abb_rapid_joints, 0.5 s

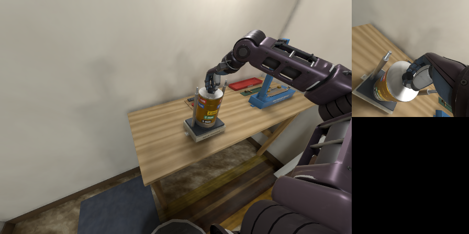R joints 129 71 -109 100 90 -71 25, 503 -344 248, 0 1 -100, 100 8 0, 21, tips 12 23 104, 17 56 106, 3 56 105, -11 51 102, -23 52 92. Torso joints 572. Base. Head -20 42. Camera 129 -51 501, 70 -24 -67, -34 -94 -2
MoveAbsJ [128.6,70.5,-109.2,100.0,90.0,-71.4,25.1], vmax, fine, tool0;
g_MoveTo 20.7;
Set_thumb [12.2,22.8,104.4];
Set_index [17.0,55.8,105.6];
Set_middle [3.0,56.3,105.2];
Set_ring [-10.8,50.5,102.3];
Set_little [-23.3,51.8,92.0];
Set_torso [571.8];
Set_base [0.0,0.0,0.0];
Set_head [-20.0,42.0];

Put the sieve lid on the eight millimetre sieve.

MoveAbsJ [128.3,70.6,-109.1,99.9,89.9,-71.4,24.9], vmax, fine, tool0;
g_MoveTo 28.4;
Set_thumb [12.3,17.7,104.5];
Set_index [17.2,60.2,105.7];
Set_middle [2.8,60.5,105.3];
Set_ring [-10.8,55.5,102.3];
Set_little [-23.3,56.8,92.1];
Set_base [0.0,-0.1,0.0];
